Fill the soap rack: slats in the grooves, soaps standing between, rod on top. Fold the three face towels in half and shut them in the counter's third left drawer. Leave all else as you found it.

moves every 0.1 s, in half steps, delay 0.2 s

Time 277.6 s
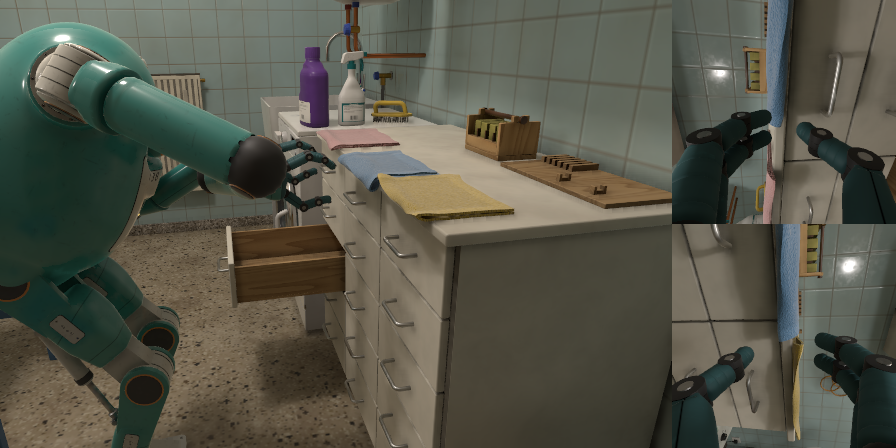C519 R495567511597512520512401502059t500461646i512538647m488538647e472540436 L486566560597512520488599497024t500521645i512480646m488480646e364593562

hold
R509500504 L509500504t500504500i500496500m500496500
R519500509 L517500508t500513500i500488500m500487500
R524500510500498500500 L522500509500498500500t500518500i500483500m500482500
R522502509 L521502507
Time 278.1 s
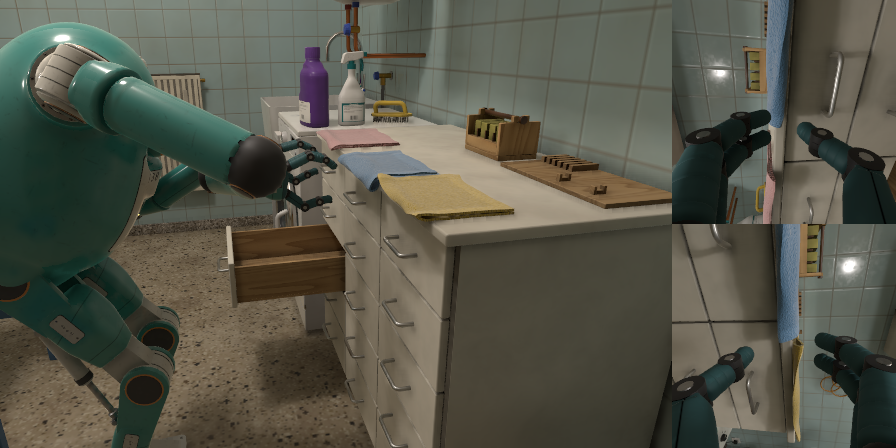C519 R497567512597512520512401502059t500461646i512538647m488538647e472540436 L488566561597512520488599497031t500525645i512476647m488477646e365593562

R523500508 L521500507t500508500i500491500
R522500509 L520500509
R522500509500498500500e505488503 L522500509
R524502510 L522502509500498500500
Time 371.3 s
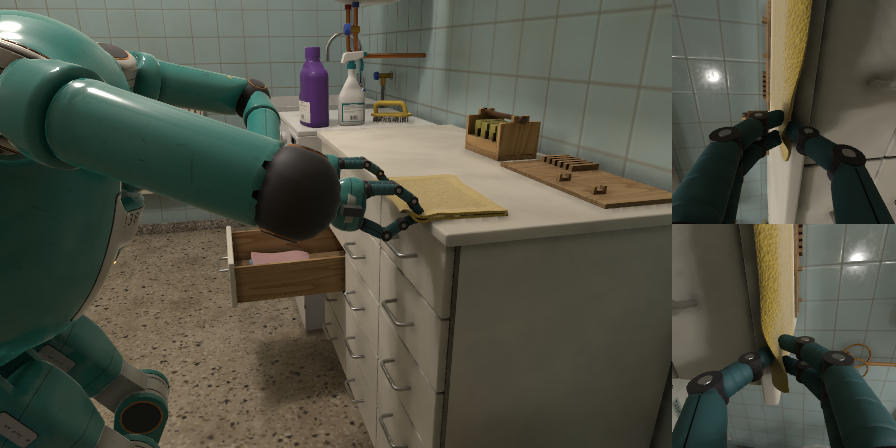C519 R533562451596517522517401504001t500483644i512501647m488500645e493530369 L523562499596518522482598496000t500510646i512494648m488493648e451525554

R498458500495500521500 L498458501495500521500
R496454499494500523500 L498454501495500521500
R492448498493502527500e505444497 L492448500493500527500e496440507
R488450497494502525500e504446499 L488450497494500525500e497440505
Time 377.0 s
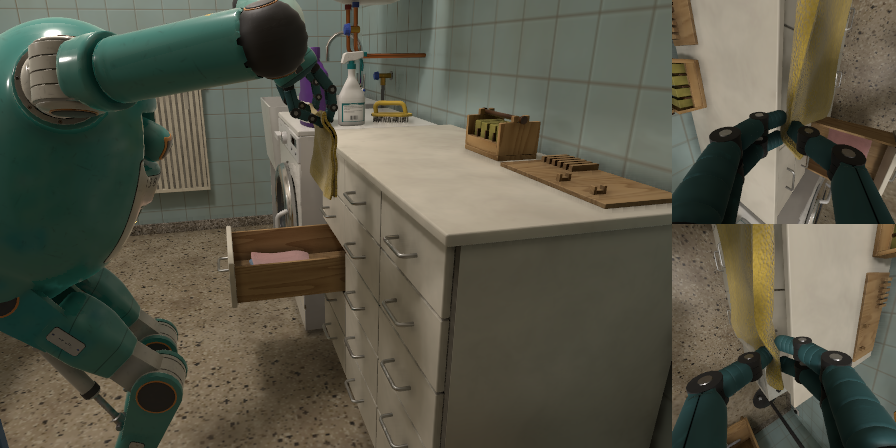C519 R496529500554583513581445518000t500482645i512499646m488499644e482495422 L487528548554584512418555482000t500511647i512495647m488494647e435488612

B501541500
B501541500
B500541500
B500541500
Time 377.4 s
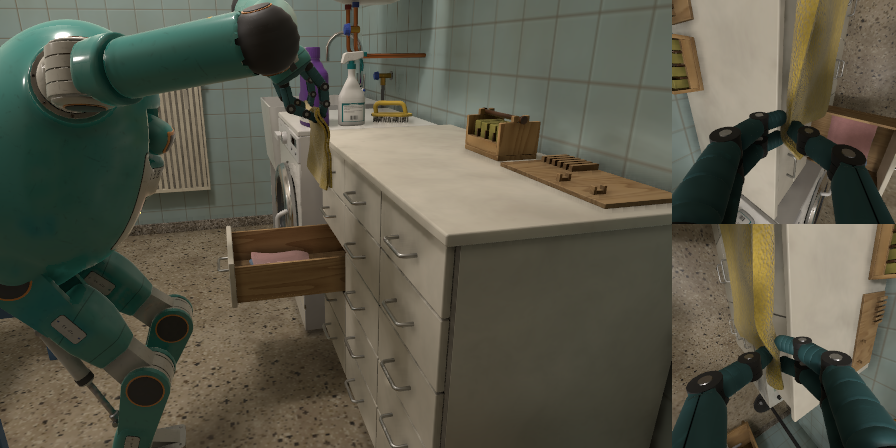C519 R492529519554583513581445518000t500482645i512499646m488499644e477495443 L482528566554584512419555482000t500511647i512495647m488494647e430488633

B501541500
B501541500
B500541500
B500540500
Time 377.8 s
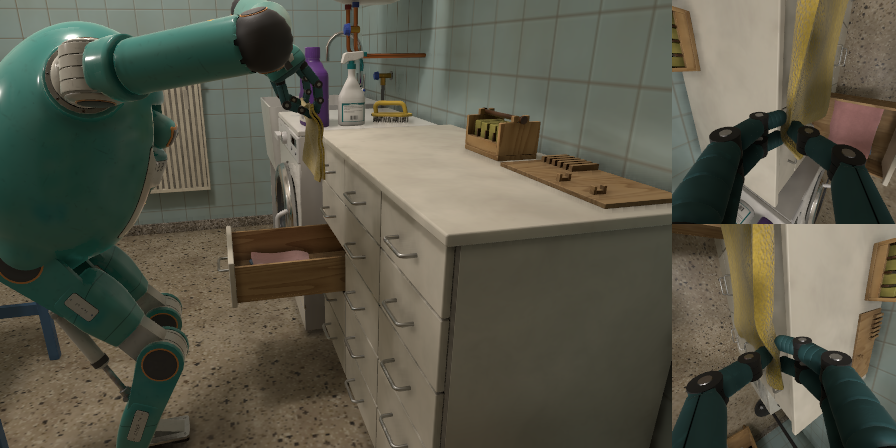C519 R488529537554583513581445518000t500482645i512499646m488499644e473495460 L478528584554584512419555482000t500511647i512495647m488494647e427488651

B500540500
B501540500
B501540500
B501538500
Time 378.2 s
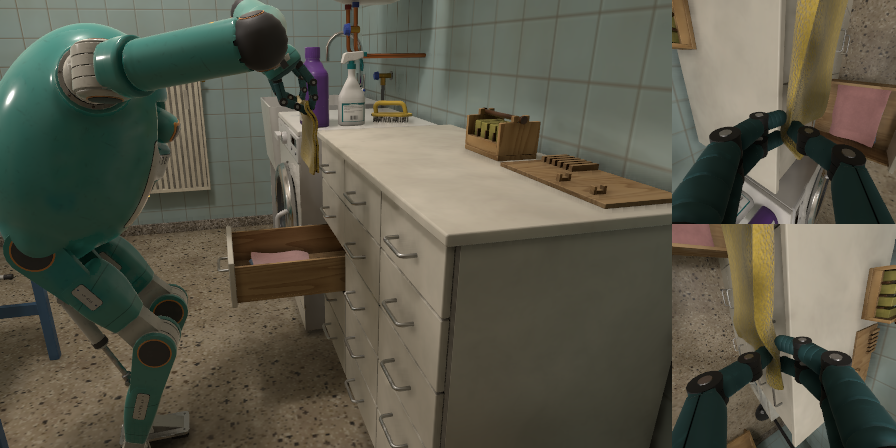C519 R485529551554583513581445518000t500482645i512499646m488499644e470495473 L475528599554584512419555482000t500511647i512495647m488494647e424488663

B500537499
B500536499
B500536500
B501534500
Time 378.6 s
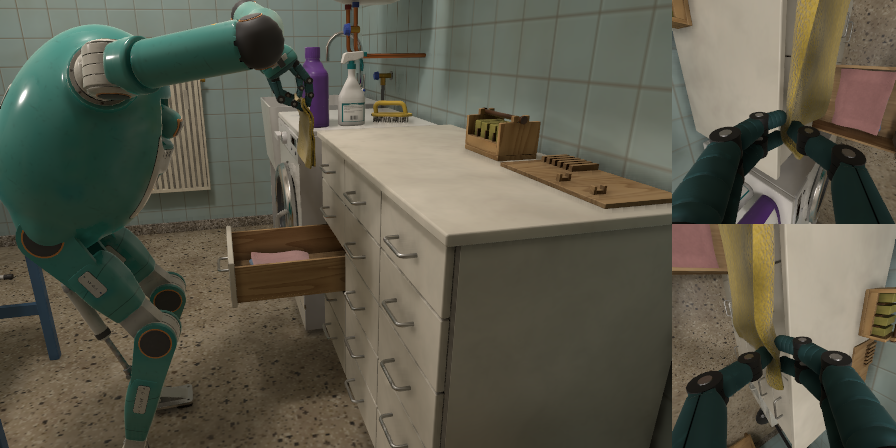C519 R481529569554583513581445518000t500482645i512499646m488499644e466495493 L471528617554584512418555482000t500511647i512495647m488494647e420488683

B501533500
B500532500
B500531500
B500529500
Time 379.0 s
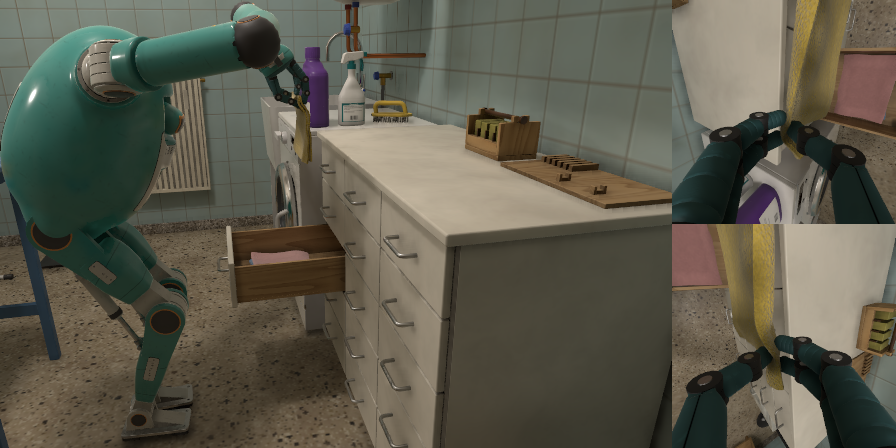C519 R478529582554583513581445518000t500482645i512499646m488499644e464495504 L469528629554584512418555482000t500511647i512495647m488494647e417488694

B500527500
B500526500
B501524500
B501522500
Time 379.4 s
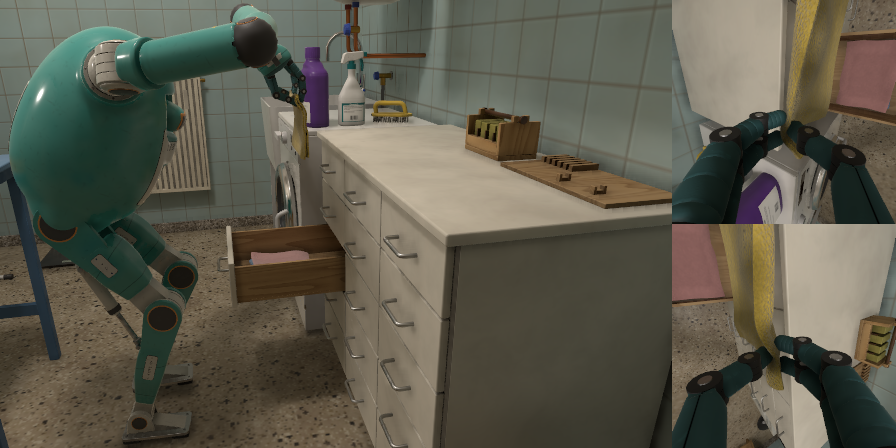C519 R475529596554583513581445518000t500482645i512499646m488499644e460495519 L466528643554584512418555482000t500511647i512495647m488494647e414488709

B500520500
B500519500
B500517500
B500515500
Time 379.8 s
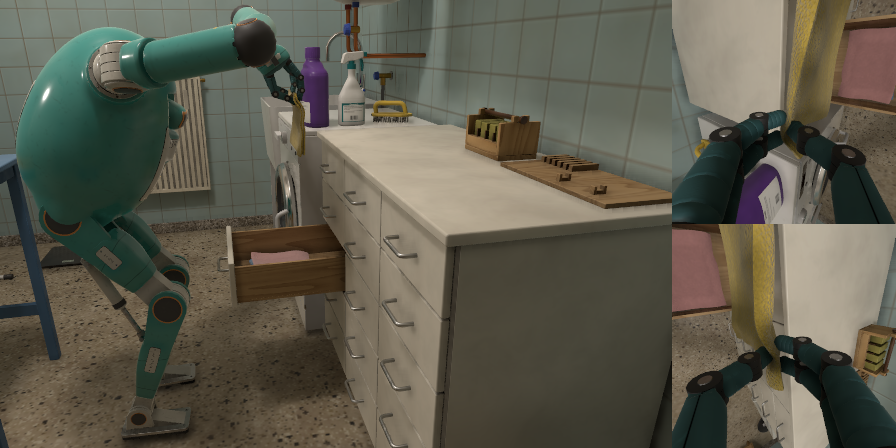C519 R474529605554583513581445518000t500482645i512499646m488499644e458495527 L464528652554584512418555482000t500511647i512495647m488494647e412488718

B500513500
B500510500
B500508500
B500507500
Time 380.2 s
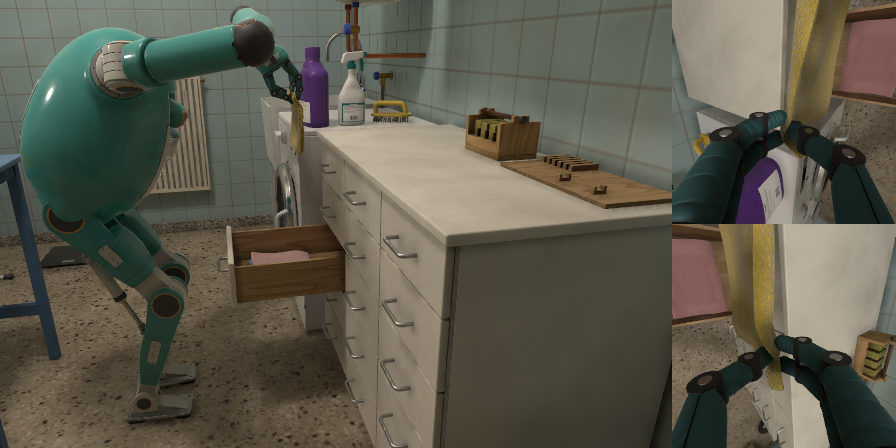C519 R472529611554583513581445518000t500482645i512499646m488499644e457495533 L462528658554584512418555482000t500511647i512495647m488494647e411488723

B500505500
hold
hold
hold
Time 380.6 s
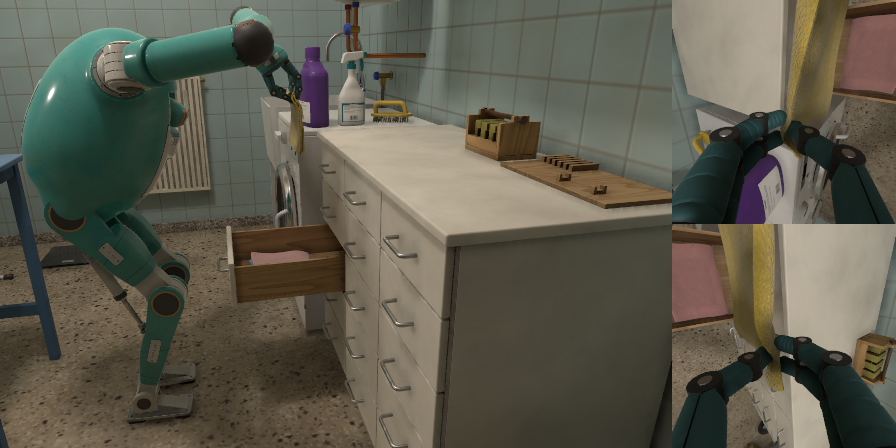C519 R471529614554583512581445518000t500482645i512499646m488499644e457495535 L462528661554584512418555482000t500511647i512495647m488494647e410488725

hold
hold
hold
E500507
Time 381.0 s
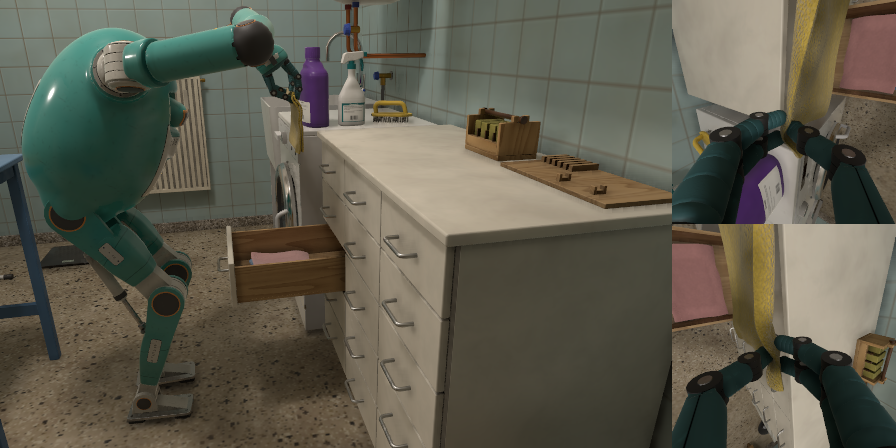C519 R472529613554583513581445518000t500482645i512499646m488499644e457495535 L462528660554584512418555482000t500511647i512495647m488494647e410488725

E500529
E500557
E500579
E500581
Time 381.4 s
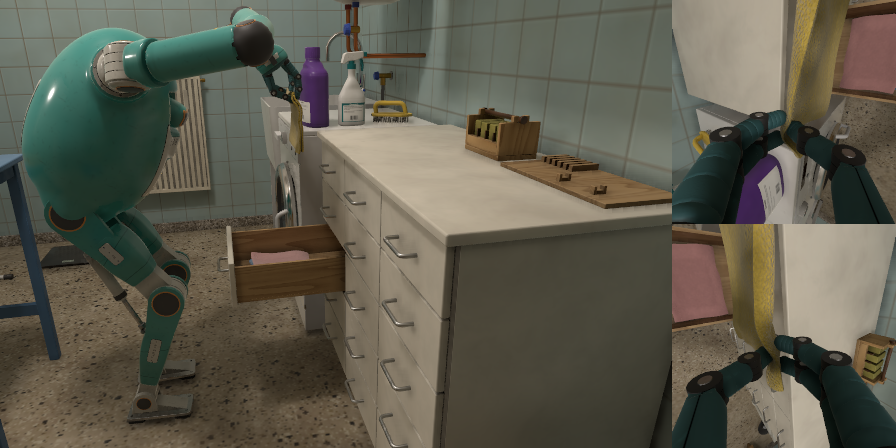C519 R472529613554583513581445518000t500482645i512499646m488499644e457495535 L462528660554584512418555482000t500511647i512495647m488494647e410488725

E500561
hold
hold
hold
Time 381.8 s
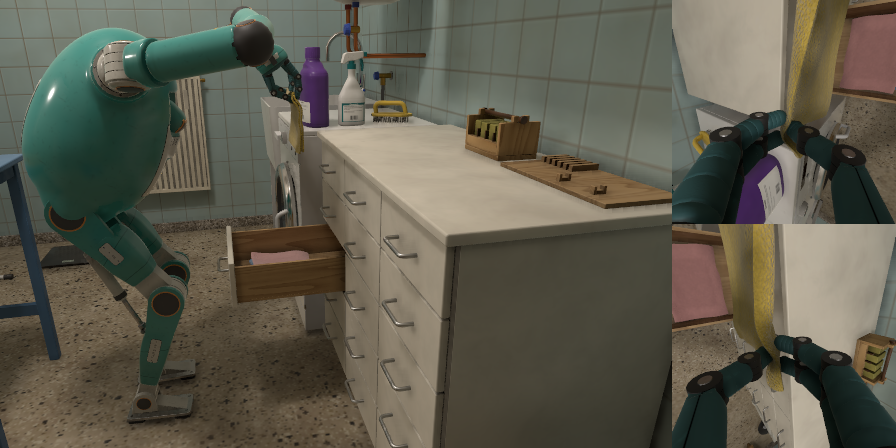C519 R472529613554583513581445518000t500482645i512499646m488499644e457495535 L462528661554584512418555482000t500511647i512495647m488494647e410488725

hold
hold
hold
R502534499500500502500 L502534499
R505568497 L503568497500500502500
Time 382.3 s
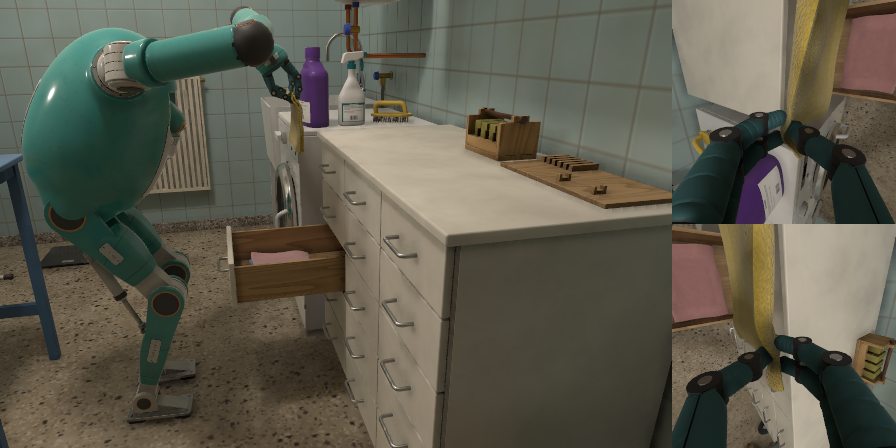C519 R472529613554583513581445518000t500482645i512499646m488499644e457495535 L462528661554584512418555482000t500511647i512495647m488494647e410488725

R507584498499500504500 L505584497499500504500
R507580498 L505580497
R505582497498498501500 L503580497500498502500
R503580497498498501500 L503582497e509540496
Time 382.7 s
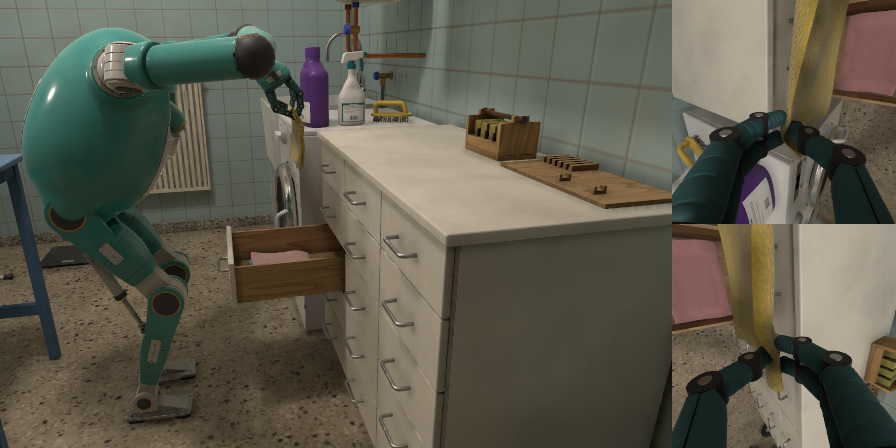C519 R473543613552584512582447518000t500482645i512499646m488499644e457502534 L463542660552584512418554481000t500511647i512495647m488494647e412494725

R507582498500500502500 L506582499500500502500
R508580500e497540495 L508580502
R510582502e497540497 L508582502
R510580502e496542499 L507580504
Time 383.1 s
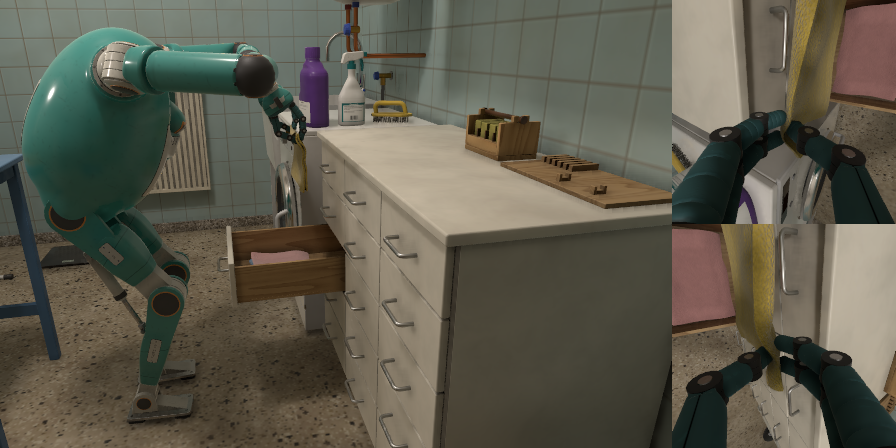C519 R474563612551585512583448519000t500482645i512499646m488499644e457514532 L464561660551585512417552481000t500511647i512495647m488494647e414506725

R510580502e494544501 L509578504
R508582502e494546501 L508582502
R510580502e491544502 L508580502
R508582502e491544502 L508582502
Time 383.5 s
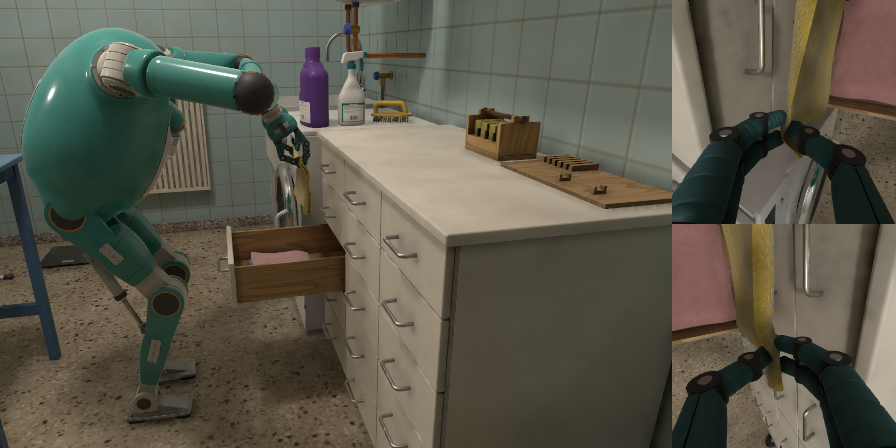C519 R476580613551585512583448519000t500482645i512499646m488499644e456523533 L466579660551585512417552481000t500511647i512495647m488494647e415516724

R508578502500498500500 L510578502
R506580499 L506580501
R508576502 L507576504
R508578502 L506578501e497540487
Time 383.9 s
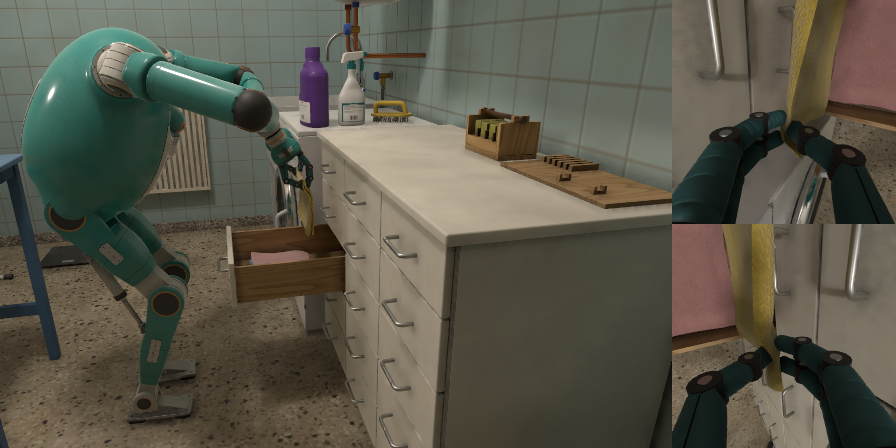C519 R477595613551585512583448519000t500482645i512499646m488499644e454531533 L467594660551585512417552481000t500511647i512495647m488494647e414524722

R508576502 L506576501e499538485
R508574500e489534512 L508572502e497538485
R504564501e491528510 L505564503e495536486
R504548501 L504548501e495526488
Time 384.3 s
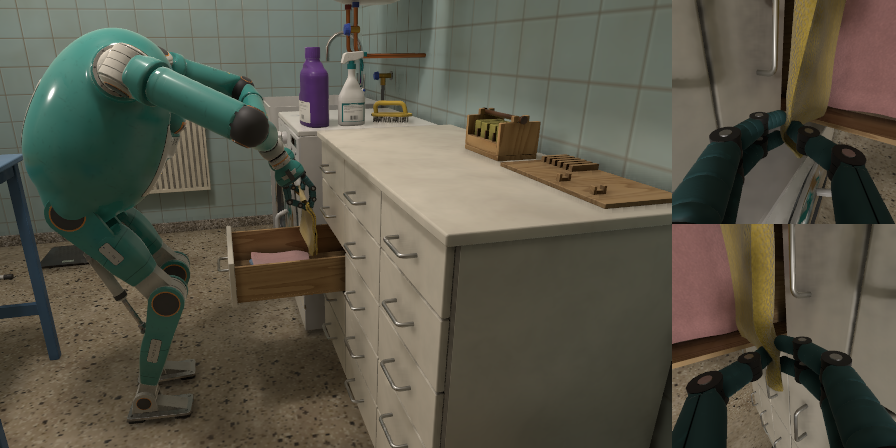C519 R479612614551585512583448519000t500482645i512499646m488499644e451540535 L469611661551585512417552481000t500511647i512495647m488494647e414533719

R502544500 L500546500e497526489
R502540499 L502540500
R500528500 L500526502
hold
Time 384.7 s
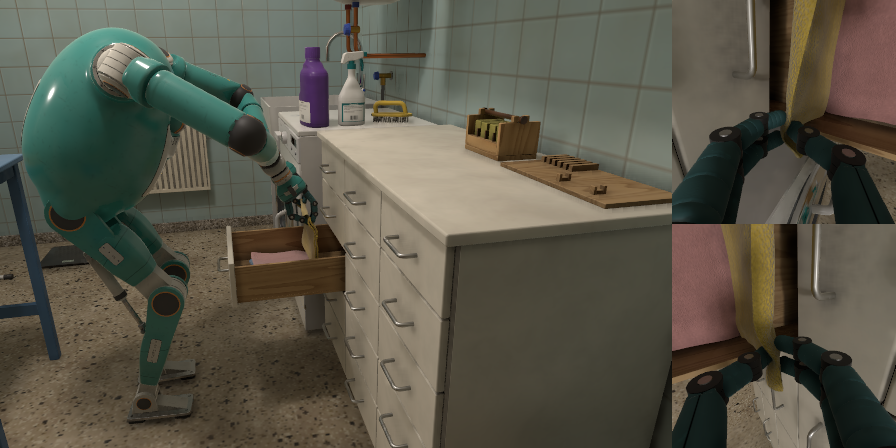C519 R480624614551585512583448519000t500482645i512499646m488499644e449547538 L470623661551585512417552481000t500511647i512495647m488494647e413541716

hold
hold
hold
hold
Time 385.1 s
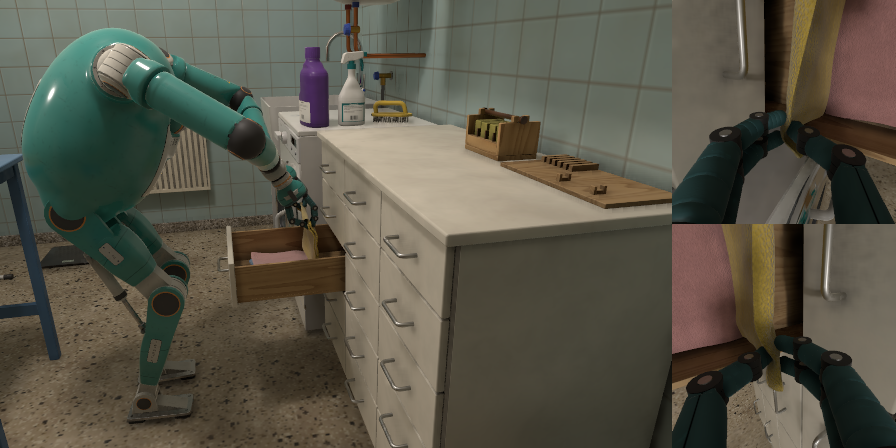C519 R480625614551585512583448519000t500482645i512499646m488499644e449547538 L470624661551585512417553481000t500511647i512495647m488494647e412542716

R500498498
L500500500
hold
hold
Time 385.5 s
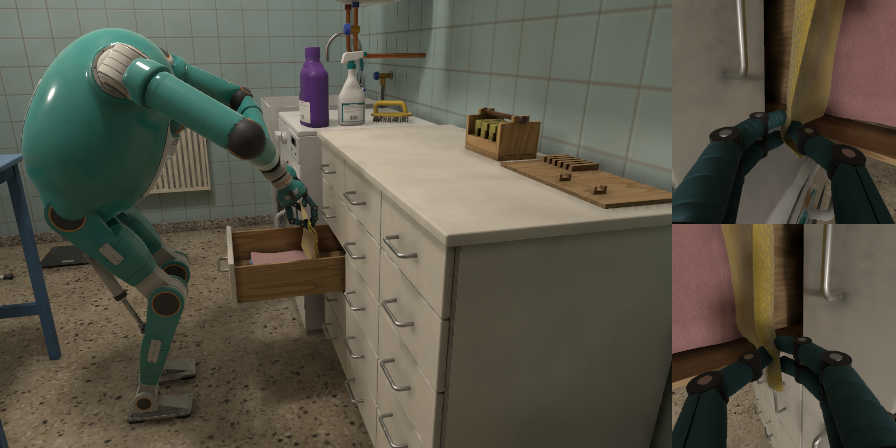C519 R480625614551585512583448519000t500482645i512499646m488499644e449547538 L470624661551585512417552481000t500511647i512495647m488494647e412542716

hold
R502512500 L502512500
R504522499 L502524500
R502528499 L502530500
R500526500 L502526500
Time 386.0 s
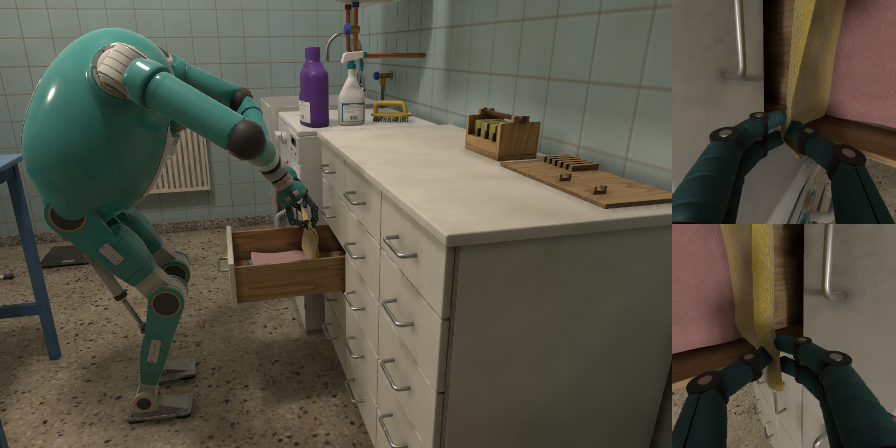C519 R480627614551585512583448519000t500482645i512499646m488499644e448548538 L470626661551585512417552481000t500511647i512495647m488494647e412543715

R490522498 L492520498500500502500
R483514494500500502500 L481514495499500504500
R477510494499500504500 L475512494499500504500
R475512494499500506500e498502500 L475512494499500504500e498504500
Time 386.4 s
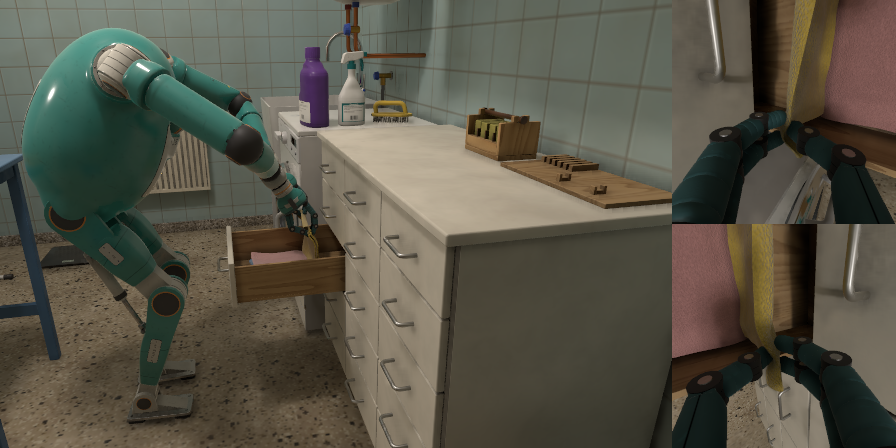C519 R479632614551585512583448519000t500482645i512499646m488499644e447551539 L469630661550586512417552481000t500511647i512495647m488494647e412546714

R471524493499500506500e496506501 L471522493499500506500e497508497
R467532492499500506500 L469530492499500506500e493516496
R463538491499500506500 L463538491499500506500e489522495
R463536491499500506500 L463536491499500506500
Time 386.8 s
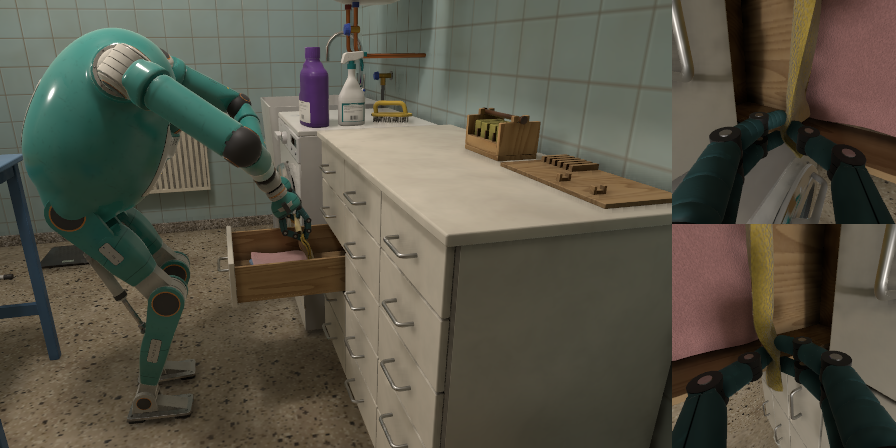C519 R472637612547588511585452520000t500482645i512499645m488499644e445553538 L462635659547588511415548480000t500511647i512495647m488494647e410549713

R465536490498500508500 L465534492498500508500
R465538490498500508500 L465538492498500508500
R465538490499500506500 L465538492499500506500
R467534492499500506500 L465534492499500506500
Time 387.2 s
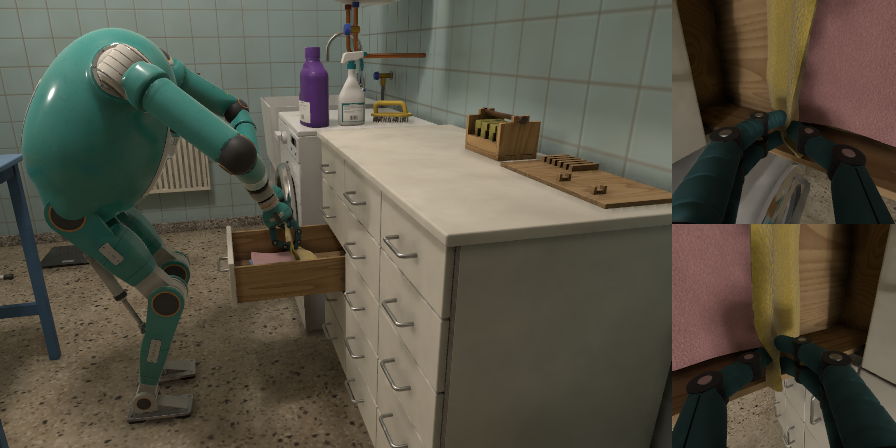C519 R465644610543590510588456520000t500482645i512499645m488499644e443556538 L455642657543590510412544480000t500511647i512495647m488494647e408552713

R479520495 L479520495
R492508498 L492508498500500502500
hold
hold
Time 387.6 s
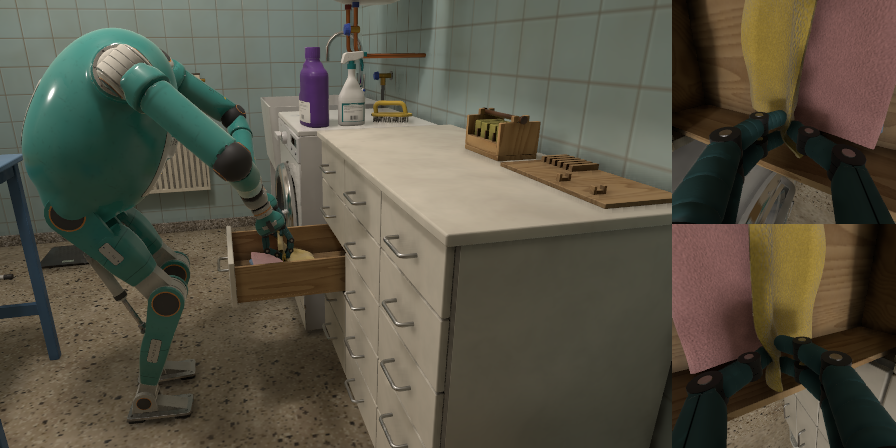C519 R460649609540591509589459520000t500482645i512499645m488499644e440560538 L450648656540591509411541479000t500511647i512495647m488494647e405557711

hold
R486514497499500506500 L486514497499500504500
R473528491498500510500 L473528493498500508500e498510493
R465536490498500510500e492512506 L465536492497500512500e496512491
R465536492498500510500 L465534492497500512500e492514490
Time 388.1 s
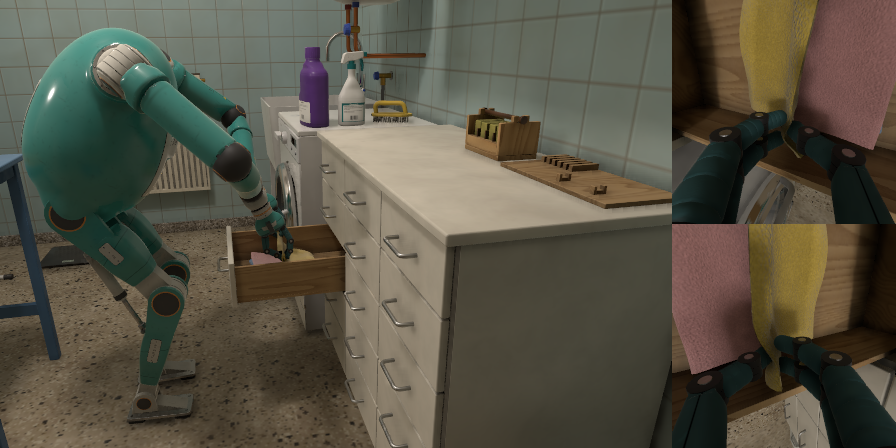C519 R458651609538592509590461521000t500482645i512499645m488499644e439562538 L448650655538592509410539479000t500511647i512495647m488494647e405558710

R465536492497500512500 L463536491497500512500e490518491
R465536492497500512500 L465536492497500512500e490516491
R469528491495500513500 L468530494497500514500e494512492
R473522491496500516500 L473522493496500516500e498506493
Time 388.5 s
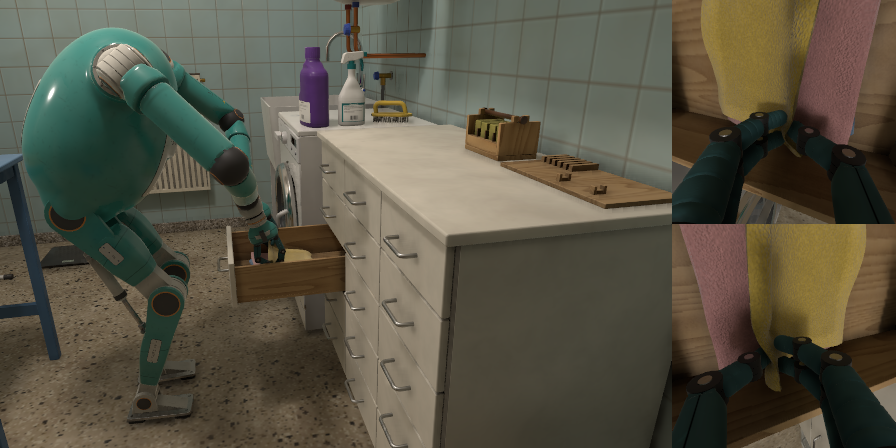C519 R451658607531595508592468521000t500481645i512499645m488499644e437564539 L441657654531595507408532478000t500511647i512495647m488494647e404560709

R473522493496498517500 L473522493496500517500e501504494
R475522494496498516500 L475518494496500516500
R484512496498500510500 L484512496498500510500
R495504497
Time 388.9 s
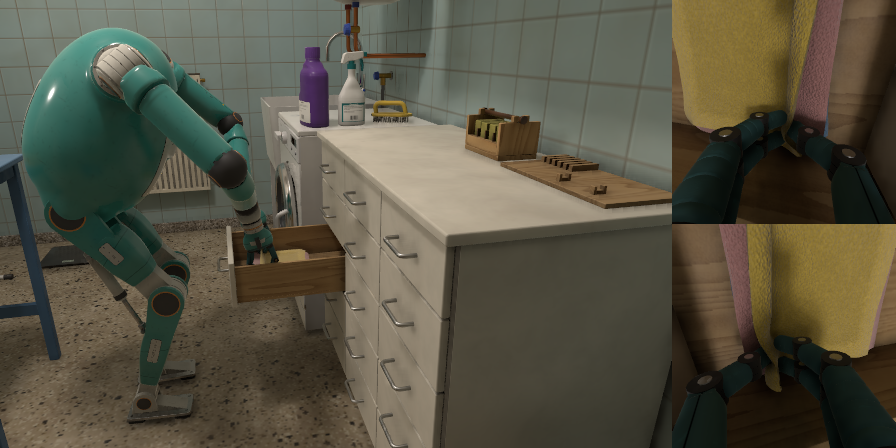C519 R444664605519598505595480522000t500481645i512499645m488498644e436566541 L434663652519598505405520478000t500511647i512495647m488495647e403563707

hold
hold
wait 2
R498500500500500502500i500490495 L498500500500500502500t500480490
R496498499499500506500t500509496i500499498m500501499 L496498499499500504500t500488493i500506496m500506496
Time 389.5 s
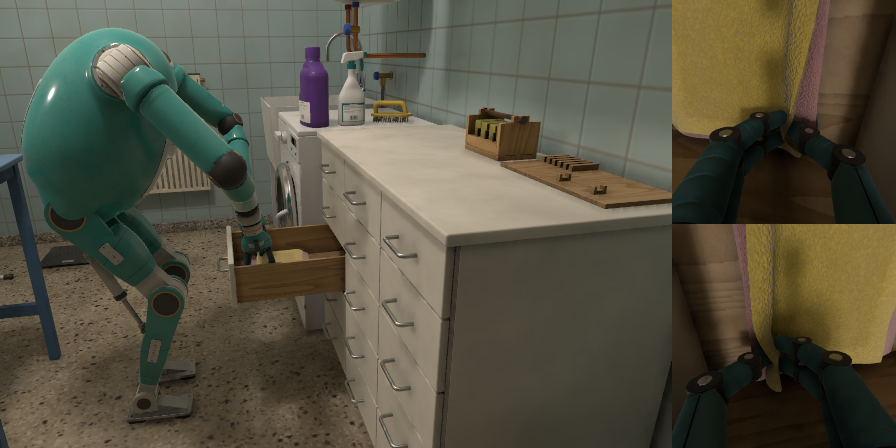C519 R442665605517599504596483522000t500481645i512498645m488498644e436566541 L432664652517599504404517477000t500511647i512495647m488495647e403563707

R496496499498500508500t500499499i500515501m500516502 L496496499499500506500t500504497i500491499m500491499
R495494497498500508500t500492501i500521501m500526503 L494494501498500508500t500515499i500482500m500482500
R494492499498500508500t500490501i500521501m500526502 L494492499498500510500t500517499i500479500m500479500
R494490501498500508500i500519501 L492490498498500508500t500515500i500483500
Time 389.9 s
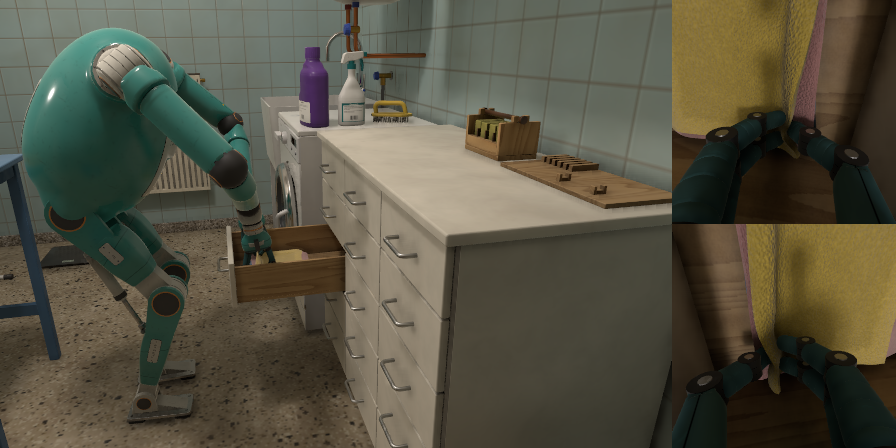C519 R442665605513599503597487522006t500482644i512504645m488505645e437565541 L431664652513599503404514477003t500512645i512492646m488492646e403563707

R494488501498500508500t500497500i500511500m500508500 L492488498498500508500t500506500i500492500m500492500
R494484499498500508500i500506500m500502500 L494486499498500508500t500501500m500498500
R496474499i500502500 L498476500
R500464500500500500500 L500462500500500500500
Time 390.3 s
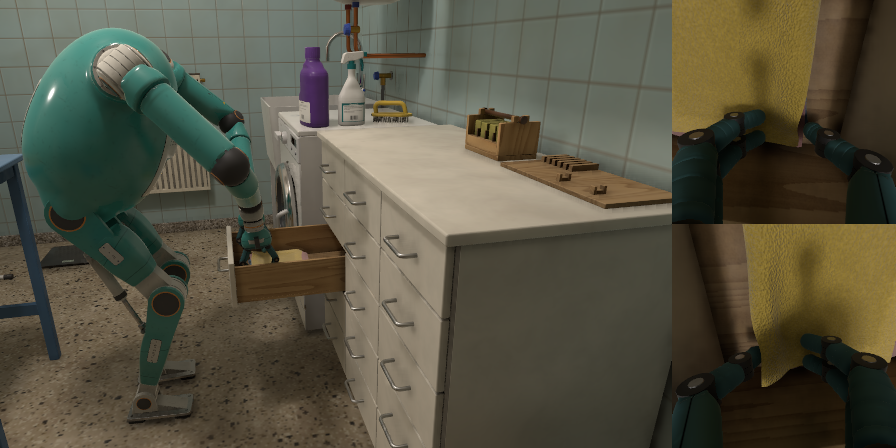C519 R440663604507600502597493522036t500473645i512525646m488526646e438564541 L430661651507600502403508477037t500528645i512474646m488474646e404561708

R510444502503500486500 L510442502503500488500e509470521
R519428505506500475500 L519428505506500477500e508466525
R523422506507500473500 L525424506507500471500e506470524
R525422508507500473500 L527424507507500473500e505474522
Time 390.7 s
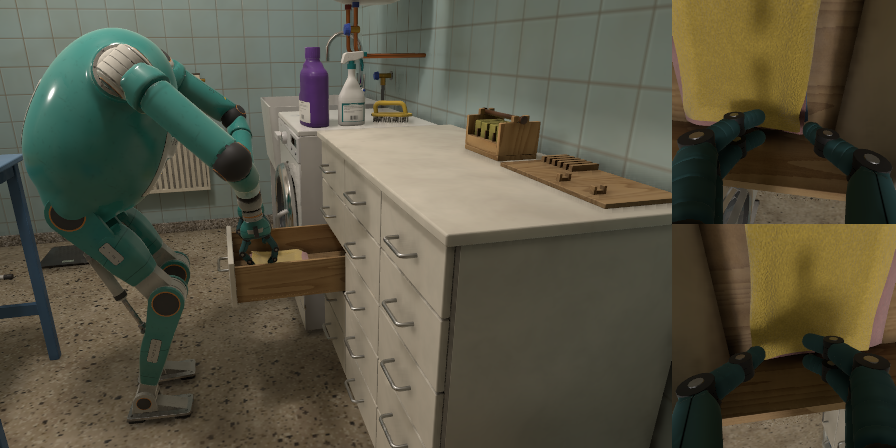C519 R442651605515599504596484522036t500473645i512526646m488526646e440559536 L432649652515599503404515477036t500527645i512474646m488474646e406555712

R527424509506500475500 L529424507507500473500e508472518
R529424507506500475500 L529422507507500473500
R527424507506500475500e514476493 L527424507506500475500
R525428506506500475500e514476495 L527430507508500477500
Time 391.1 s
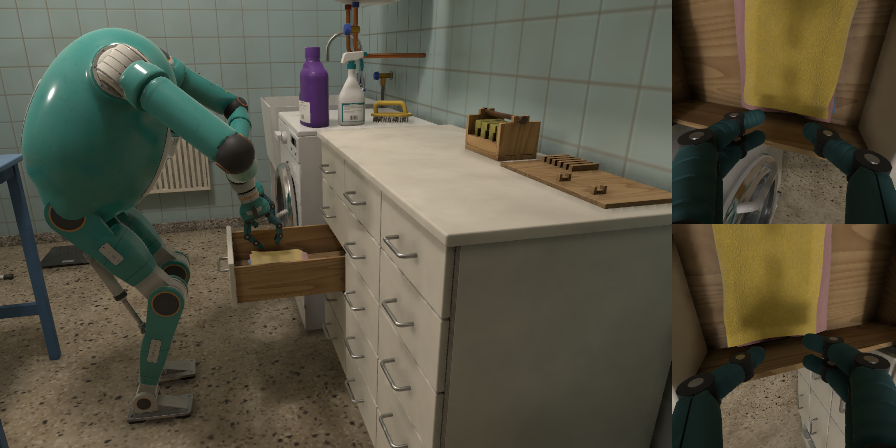C519 R448634606534594508591465521036t500473645i512526646m488526646e443554533 L438633653535594508409535479036t500527645i512474646m488474646e407549717

R515456506504500484500 L517456504506500485500
R506486501
hold
hold
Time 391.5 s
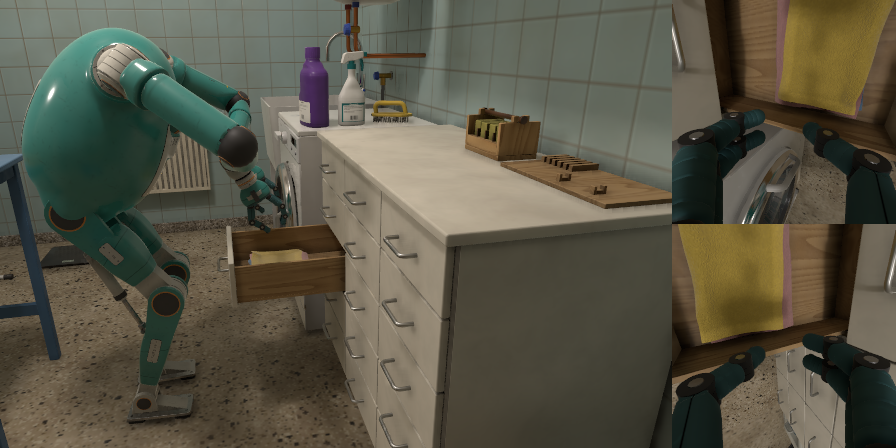C519 R452624607545589511587454520036t500473645i512526646m488526646e445550532 L442623654545589511414546480036t500527645i512474646m488474646e408546718

hold
hold
hold
R500502500 L498502500
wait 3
R465498490501494494500t500504500i500496500m500496500 L495492505500500498500t500509500i500491500m500491500
